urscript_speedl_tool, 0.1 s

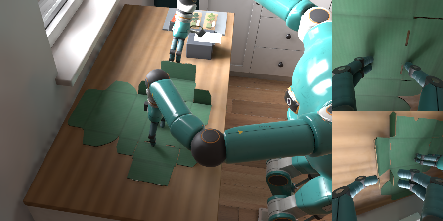R 28 800 1063, -17 95 -25, -19 -28 -94, 38, tips 0 -29 130, 12 27 130, -12 27 130. L -44 933 829, -4 100 2, -23 1 -97, 71, tips 0 47 145, 12 -39 145, -12 -43 146. Base. Camera 951, -1 71 71, 100 1 0

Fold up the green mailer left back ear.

speedl(in_tool([0.000, 0.000, 0.000, 0.00, 0.00, 0.00]), a=5) # right
rq_move(171) # right
set_thumb([0.000, -0.031, 0.005]) # right
set_index([0.000, 0.034, 0.015]) # right
set_middle([0.000, 0.027, 0.009]) # right
speedl(in_tool([-0.003, 0.010, -0.054, 0.00, 0.00, 0.00]), a=5) # left
rq_move(111) # left
set_thumb([0.000, -0.025, -0.007]) # left
set_index([0.000, 0.010, -0.003]) # left
set_middle([0.000, 0.025, -0.017]) # left
set_base([0.000, 0.000, 0.00])
